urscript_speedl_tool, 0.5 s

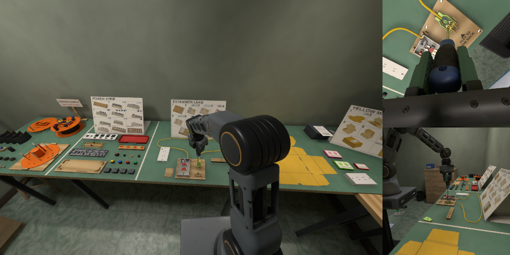R 42 549 462, 12 99 11, 67 0 -74, 31. Base. Camera 745, 0 65 76, 100 0 0

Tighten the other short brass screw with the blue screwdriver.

speedl(in_tool([-0.002, 0.002, 0.014, 0.14, 0.00, -0.86]), a=5)
rq_move(196)
set_base([0.000, 0.000, 0.000])
